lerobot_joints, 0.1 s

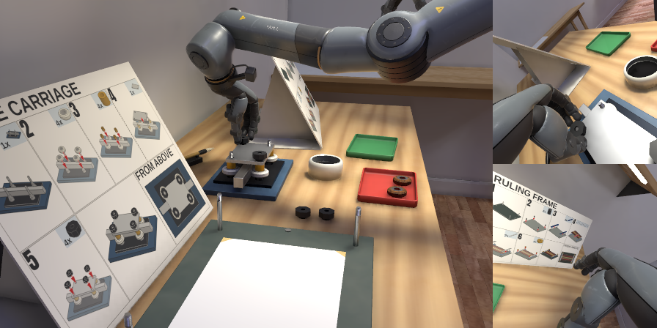R joints 38 53 -32 133 40 -98 62, 529 -145 293, 0 0 -100, 100 0 0, 96, tips 17 -13 122, 29 106 123, 6 107 125, -18 107 121. L joints 41 37 -7 54 72 -89 -79, 633 362 81, 0 2 -100, -25 97 2, 26, tips 17 -27 123, 25 -69 125, 6 -69 124, -13 -42 57. Torso joints 702. Camera -94 1139 395, 64 -69 -34, -74 -68 0
{"right_j1.pos": 38.1, "right_j2.pos": 52.7, "right_j3.pos": -32.3, "right_j4.pos": 132.6, "right_j5.pos": 40.2, "right_j6.pos": -98.2, "right_j7.pos": 61.5, "right_grip.pos": 100, "right_thumb_x.pos": 16.8, "right_thumb_y.pos": -12.7, "right_thumb_z.pos": 121.9, "right_index_x.pos": 29.1, "right_index_y.pos": 106.0, "right_index_z.pos": 123.5, "right_middle_x.pos": 5.6, "right_middle_y.pos": 107.0, "right_middle_z.pos": 124.6, "right_ring_x.pos": -18.0, "right_ring_y.pos": 106.8, "right_ring_z.pos": 121.1, "left_j1.pos": 40.6, "left_j2.pos": 37.0, "left_j3.pos": -6.6, "left_j4.pos": 54.2, "left_j5.pos": 71.9, "left_j6.pos": -89.4, "left_j7.pos": -78.5, "left_grip.pos": 27, "left_thumb_x.pos": 16.9, "left_thumb_y.pos": -26.7, "left_thumb_z.pos": 122.8, "left_index_x.pos": 25.5, "left_index_y.pos": -68.6, "left_index_z.pos": 124.6, "left_middle_x.pos": 5.6, "left_middle_y.pos": -69.2, "left_middle_z.pos": 124.2, "left_ring_x.pos": -13.5, "left_ring_y.pos": -42.3, "left_ring_z.pos": 57.0, "t1.pos": 702.2}

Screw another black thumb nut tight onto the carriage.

{"right_j1.pos": 37.9, "right_j2.pos": 52.8, "right_j3.pos": -32.1, "right_j4.pos": 132.7, "right_j5.pos": 40.2, "right_j6.pos": -98.2, "right_j7.pos": 61.4, "right_grip.pos": 100, "right_thumb_x.pos": 16.8, "right_thumb_y.pos": -12.7, "right_thumb_z.pos": 121.9, "right_index_x.pos": 29.1, "right_index_y.pos": 105.9, "right_index_z.pos": 123.5, "right_middle_x.pos": 5.6, "right_middle_y.pos": 107.0, "right_middle_z.pos": 124.6, "right_ring_x.pos": -18.0, "right_ring_y.pos": 106.8, "right_ring_z.pos": 121.1, "left_j1.pos": 30.3, "left_j2.pos": 36.4, "left_j3.pos": -2.8, "left_j4.pos": 69.8, "left_j5.pos": 65.4, "left_j6.pos": -80.5, "left_j7.pos": -56.1, "left_grip.pos": 30, "left_thumb_x.pos": 17.0, "left_thumb_y.pos": -25.0, "left_thumb_z.pos": 122.7, "left_index_x.pos": 25.3, "left_index_y.pos": -70.0, "left_index_z.pos": 124.6, "left_middle_x.pos": 5.6, "left_middle_y.pos": -70.7, "left_middle_z.pos": 124.2, "left_ring_x.pos": -13.3, "left_ring_y.pos": -41.6, "left_ring_z.pos": 57.6, "t1.pos": 702.2}
